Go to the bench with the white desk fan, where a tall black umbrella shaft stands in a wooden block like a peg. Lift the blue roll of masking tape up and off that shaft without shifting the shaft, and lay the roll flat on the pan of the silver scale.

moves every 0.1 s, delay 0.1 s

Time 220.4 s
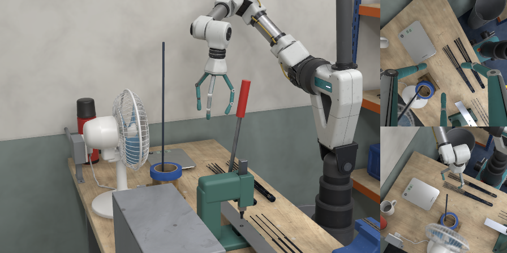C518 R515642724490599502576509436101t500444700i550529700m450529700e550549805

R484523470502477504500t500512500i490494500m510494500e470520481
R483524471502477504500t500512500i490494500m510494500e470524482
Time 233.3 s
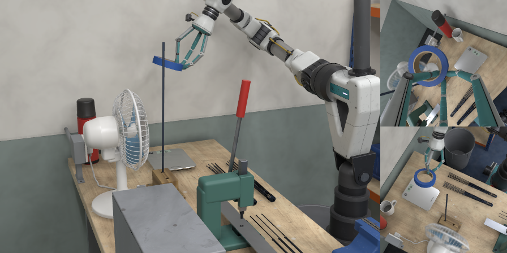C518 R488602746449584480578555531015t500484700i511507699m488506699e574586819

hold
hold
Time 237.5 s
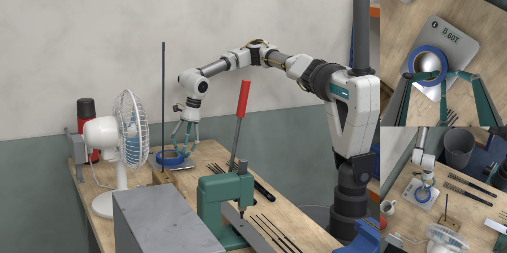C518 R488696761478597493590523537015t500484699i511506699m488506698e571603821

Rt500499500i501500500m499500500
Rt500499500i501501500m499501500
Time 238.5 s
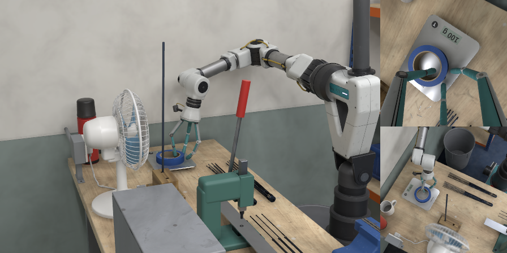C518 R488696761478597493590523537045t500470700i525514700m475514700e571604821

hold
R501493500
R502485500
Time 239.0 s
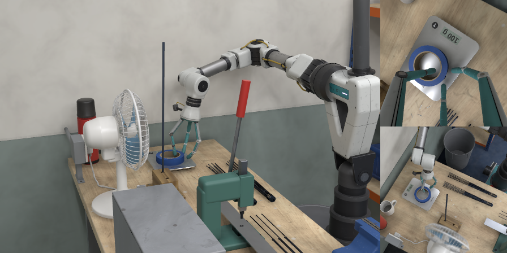C518 R488694761478597493590523537048t500470700i526515700m474515700e571604822

R516449503
R522446506
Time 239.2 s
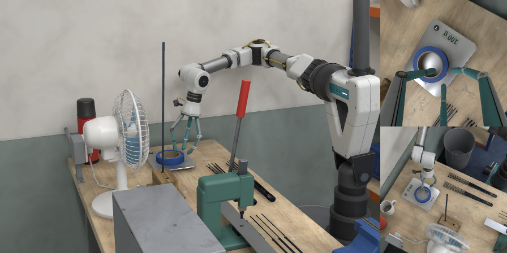C518 R489690761478597493590523537048t500470700i526515700m474515700e573604823

R525450506
R522457506
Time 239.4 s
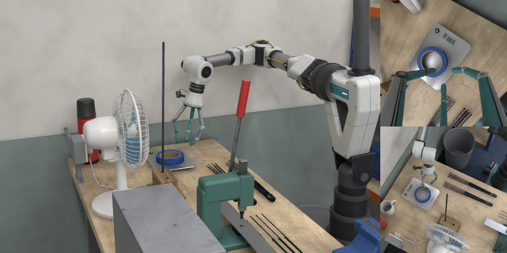C518 R492679762478597493590523537048t500470700i526515700m474515700e577606824

R517469504
R512479503
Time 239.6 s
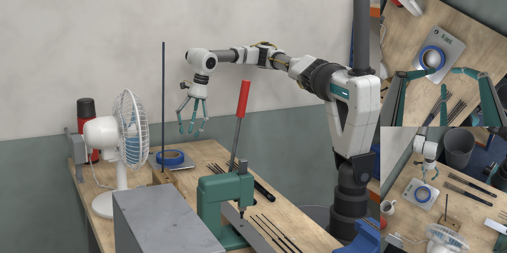C518 R496671763477597493590524537048t500470700i526515700m474515700e580608826

R507488501
hold
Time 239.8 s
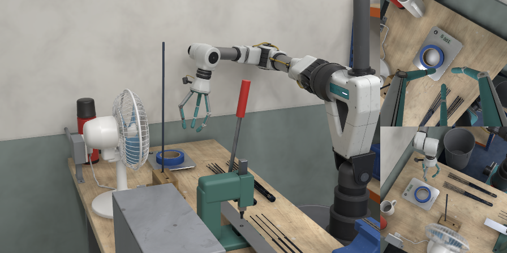C518 R498667764478597493590523537048t500470700i526515700m474515700e581609826

hold
hold
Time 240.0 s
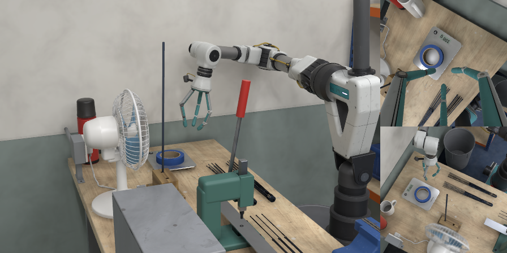C518 R499666764478597493590523537048t500470700i526515700m474515700e581610827

hold
hold
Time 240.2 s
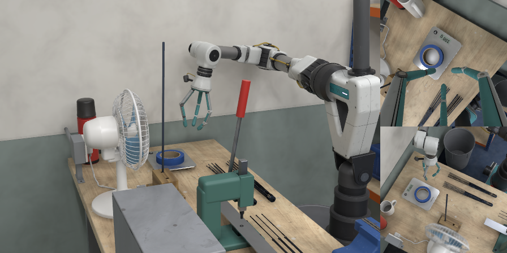C518 R499666764478597493590523537048t500470700i526515700m474515700e581609827

hold
hold
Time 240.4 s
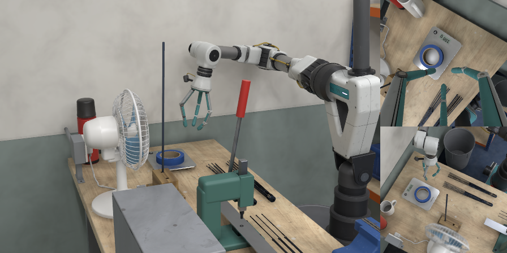C518 R499666764478597493590523537048t500470700i526515700m474515700e581609826

hold
hold
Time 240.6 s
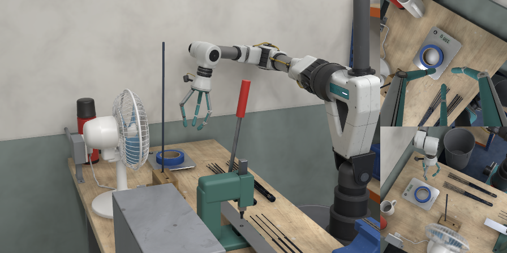C518 R499666764478597493590523537048t500470700i526515700m474515700e581609826

hold
hold
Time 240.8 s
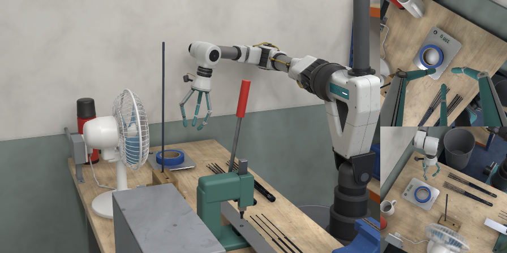C518 R499666764478597493590523537048t500470700i526515700m474515700e581609826

done
